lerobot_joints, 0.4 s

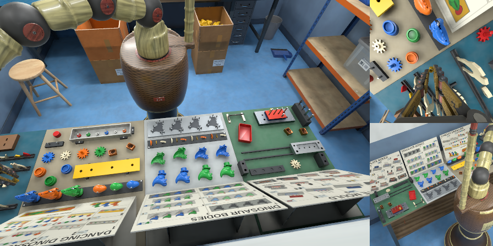R joints 49 65 13 44 0 58 71, 558 -613 64, 0 0 -100, 86 -51 0, 12. Torso joints 278. Base. Camera 879 27 800, -56 9 -83, 14 99 2
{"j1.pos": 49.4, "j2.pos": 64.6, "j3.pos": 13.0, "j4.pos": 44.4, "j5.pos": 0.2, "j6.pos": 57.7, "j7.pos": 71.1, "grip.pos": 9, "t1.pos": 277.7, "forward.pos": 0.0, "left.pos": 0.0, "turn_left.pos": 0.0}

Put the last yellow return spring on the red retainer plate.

{"j1.pos": 45.8, "j2.pos": 48.5, "j3.pos": 20.3, "j4.pos": 60.3, "j5.pos": 0.1, "j6.pos": 51.2, "j7.pos": 68.0, "grip.pos": 0, "t1.pos": 277.7, "forward.pos": 0.2, "left.pos": 0.2, "turn_left.pos": 0.0}
